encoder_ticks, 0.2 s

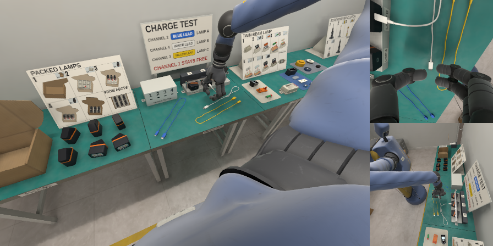R joints -25 121 6 119 -52 18 -50, 574 -530 83, -1 12 -99, -100 -5 0, 18, tips 0 -21 158, 15 20 160, -15 19 160. Torso joints 607. Base. Camera 118 -51 618, 53 -35 -77, -56 -83 0
1759,3423,2112,3407,1452,2255,1484,18,0,-21,158,15,20,160,-15,19,160,607,0,0,2048

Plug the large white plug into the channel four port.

1735,3437,2121,3407,1465,2262,1430,18,0,-21,159,15,19,160,-15,19,160,607,0,0,2048
